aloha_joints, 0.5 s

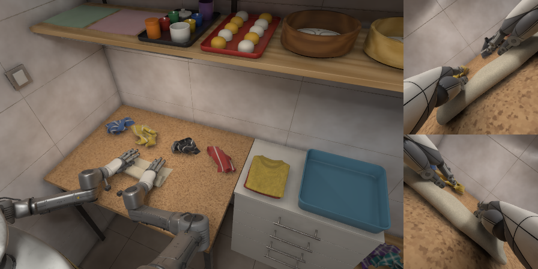R joints 53 9 -92 78 -12 -71 104, 633 142 782, 41 6 -91, 90 13 41, 40, tips 30 103 103, 29 152 109, 5 166 110, -19 156 106. L joints 12 48 -44 100 -16 -32 71, 634 296 785, 41 -7 -91, -90 14 -42, 40, tips 30 -102 103, 28 -152 108, 5 -166 110, -19 -157 105. Torso joints 748. Base. Camera 83 -433 1806, 64 33 -69, 41 -91 -5
[0.207, 0.846, -0.760, 1.740, -0.272, -0.554, 1.243, 0.39, 0.030, -0.102, 0.103, 0.028, -0.152, 0.108, 0.005, -0.166, 0.110, -0.019, -0.157, 0.105, 0.926, 0.160, -1.598, 1.361, -0.203, -1.241, 1.816, 0.38, 0.030, 0.103, 0.103, 0.029, 0.152, 0.109, 0.005, 0.166, 0.110, -0.019, 0.156, 0.106, 0.748, 0.000, 0.000, 0.000]

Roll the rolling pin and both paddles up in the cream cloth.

[0.255, 0.826, -0.773, 1.676, -0.241, -0.536, 1.228, 0.45, 0.028, -0.096, 0.109, 0.029, -0.155, 0.105, 0.005, -0.166, 0.110, -0.019, -0.157, 0.105, 0.940, 0.148, -1.584, 1.289, -0.190, -1.178, 1.811, 0.41, 0.030, 0.101, 0.105, 0.029, 0.154, 0.104, 0.005, 0.165, 0.110, -0.019, 0.156, 0.106, 0.748, 0.000, 0.000, 0.000]
